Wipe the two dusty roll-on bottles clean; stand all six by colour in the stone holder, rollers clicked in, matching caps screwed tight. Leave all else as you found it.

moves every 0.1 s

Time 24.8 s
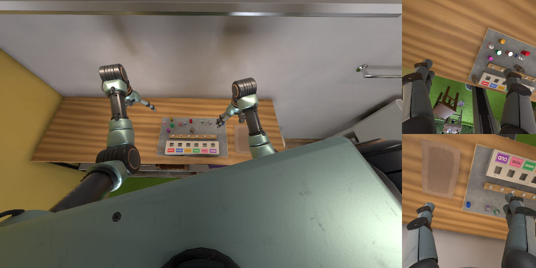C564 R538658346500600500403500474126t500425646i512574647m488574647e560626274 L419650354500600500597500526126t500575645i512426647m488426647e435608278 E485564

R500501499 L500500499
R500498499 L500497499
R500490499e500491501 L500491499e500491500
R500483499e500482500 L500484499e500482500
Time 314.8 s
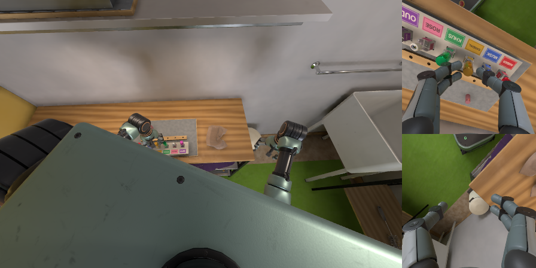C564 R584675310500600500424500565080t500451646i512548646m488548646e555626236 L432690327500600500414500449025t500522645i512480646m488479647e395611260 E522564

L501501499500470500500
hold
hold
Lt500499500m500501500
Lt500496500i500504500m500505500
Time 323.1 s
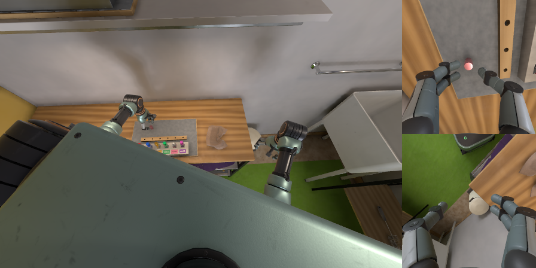C564 R584675310500600500424500565080t500451646i512548646m488548646e555626236 L414700363500600500481500402032t500525645i512476647m488476647e408614289 E522564

L501515499
L500513499
L500508499
hold
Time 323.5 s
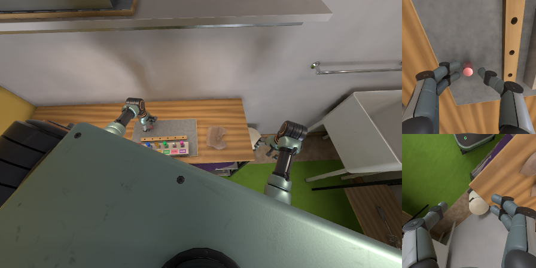C564 R584675310500600500424500565080t500451646i512548646m488548646e555626236 L414705363500600500480500402032t500525645i512476647m488476647e411615290 E522564

hold
hold
Lt500496500i500506500m500505500
hold
Lt500496500i500506500m500505500
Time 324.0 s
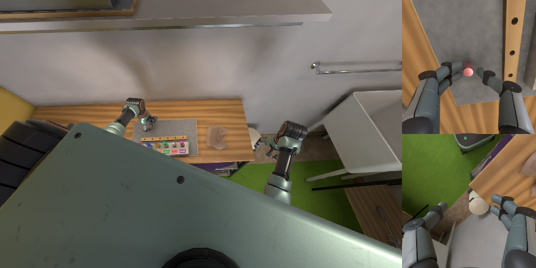C564 R584675310500600500424500565080t500451646i512548646m488548646e555626236 L414705363500600500480500402025t500522645i512481647m488480647e411615290 E522564

Lt500496500i500506500m500505500
Lt500496500i500506500m500505500
Lt500496501i500506500m500505500
Lt500496501i500506500m500505500
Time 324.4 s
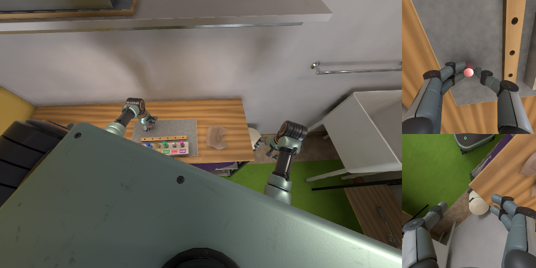C564 R584675310500600500424500565080t500451646i512548646m488548646e555626236 L414705363500600500480500402015t500518646i512487647m488485647e411615290 E522564

Lt500495500i500506500m500505500
Lt500497500i500503500m500505500
Lt500498499m500501500
Lt500494497i500505497m500503498
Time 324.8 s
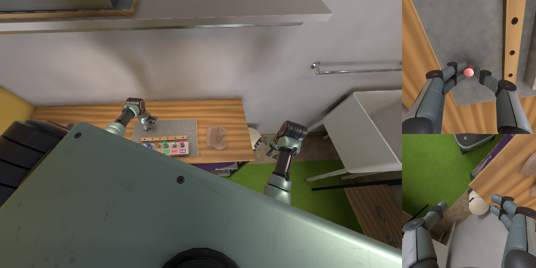C564 R584675310500600500424500565080t500451646i512548646m488548646e555626236 L414705363500600500480500402012t500517646i512489648m488487647e411615290 E522564

Lt500490496i500508496m500506497
Lt500489496i500509496m500507497
hold
hold
hold
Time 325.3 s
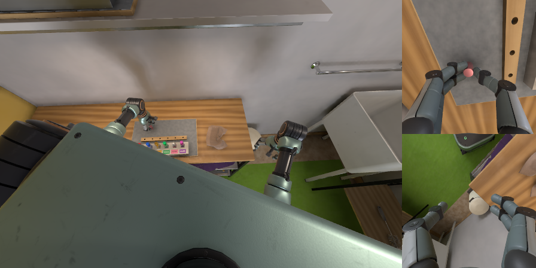C564 R584675310500600500424500565080t500451646i512548646m488548646e555626236 L414705363500600500480500402009t500515645i512489647m488488646e411615290 E522564

L500489500
L500476500
L500465499
L500459498500499500500
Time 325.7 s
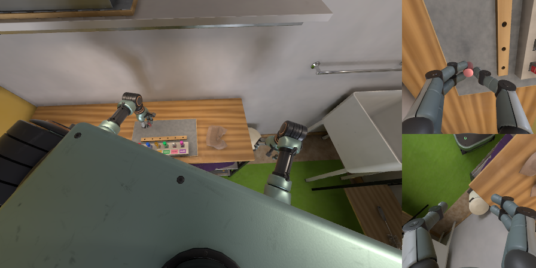C564 R584675310500600500424500565080t500451646i512548646m488548646e555626236 L414693363500600501481501402009t500515645i512489647m488488646e405612288 E522564

L503458496499494500500
L507461493499487500500t500489496i500510496m500508497
L515476487500474500500
L523490481500461500500
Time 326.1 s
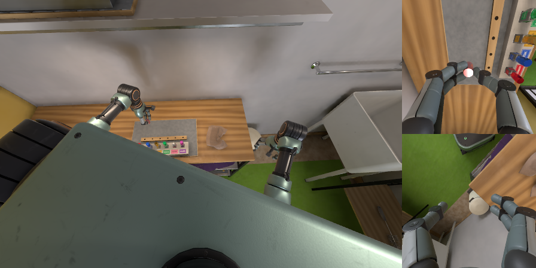C564 R584675310500600500424500565080t500451646i512548646m488548646e555626236 L417680360500600500501500400009t500515645i512489647m488488646e397607285 E522564

L526498478500454500500
L527500478500451500500
L528501478500450500500
L528501477499450500500
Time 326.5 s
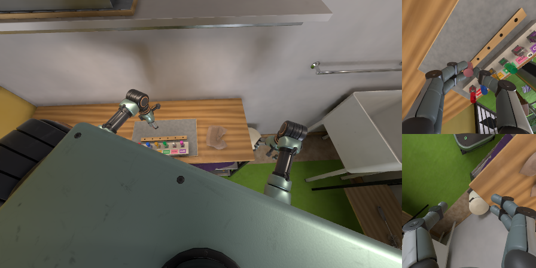C564 R584675310500600500424500565080t500451646i512548646m488548646e555626236 L429680351499600500566501425009t500515645i512489647m488488646e399611279 E522564

L528501476499449500500
L530501475500446501500
L530501476500446501500
L530501476500446501500
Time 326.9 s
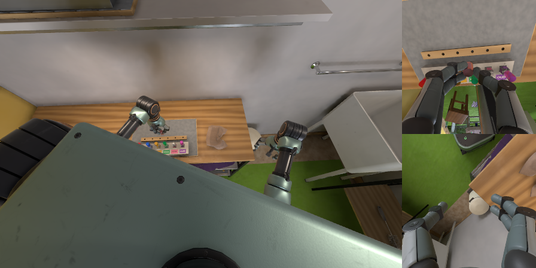C564 R584675310500600500424500565080t500451646i512548646m488548646e555626236 L443680340499600499600501502009t500515645i512489647m488488646e407618271 E522564

L530501475500445501500
L529501475501446501500
L526504478501451501500
L521511482500462501500
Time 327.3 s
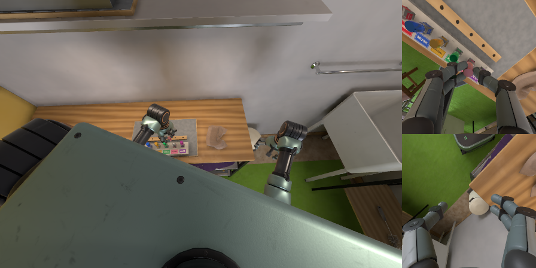C564 R584675310500600500424500565080t500451646i512548646m488548646e555626236 L454681331498600499573502568009t500515645i512489647m488488646e419624261 E522564

L513516489500476501500
L506518495500489500500
L501514499
L499508499500500500500
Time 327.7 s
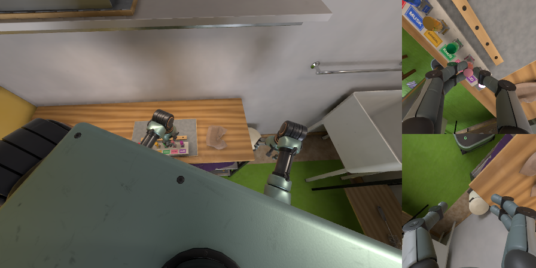C564 R584675310500600500424500565080t500451646i512548646m488548646e555626236 L457686329498600498562503579009t500515645i512489647m488488646e425626257 E522564

hold
hold
hold
L500506500t500487495i500512496m500510496
L500510500500504500500t500481491i500517493m500515494
